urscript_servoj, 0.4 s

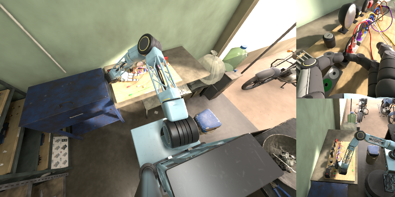R joints 6 70 45 95 70 -93 53, 818 91 56, 47 -73 -49, -83 -56 4, 5, tips 0 -17 156, 30 95 177, 0 12 160, -30 94 177. Torso joints 557. Camera 2 181 852, 49 -17 -86, -33 -94 0
servoj([0.1025, 1.2221, 0.7819, 1.6544, 1.2263, -1.6164, 0.9221])
rq_move(246)
set_thumb([0.000, -0.017, 0.156])
set_index([0.030, 0.095, 0.177])
set_middle([0.000, 0.012, 0.160])
set_ring([-0.030, 0.094, 0.177])
set_torso([0.557])

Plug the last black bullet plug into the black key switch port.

servoj([0.1014, 1.2202, 0.7803, 1.6493, 1.2388, -1.6142, 0.9157])
rq_move(255)
set_thumb([0.000, 0.000, 0.147])
set_index([0.030, 0.094, 0.177])
set_middle([0.000, -0.018, 0.140])
set_torso([0.556])
